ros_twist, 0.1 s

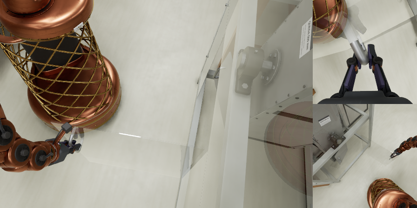R 535 -99 574, -21 44 -87, 90 43 -1, 11. Camera 880 4 1421, -36 26 -90, 52 85 4

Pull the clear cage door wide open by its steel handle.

twist: {linear: {x: 0.168, y: -0.106, z: 0.000}, angular: {x: 0.00, y: -0.03, z: 0.03}}
gripper: {position: 0.000}
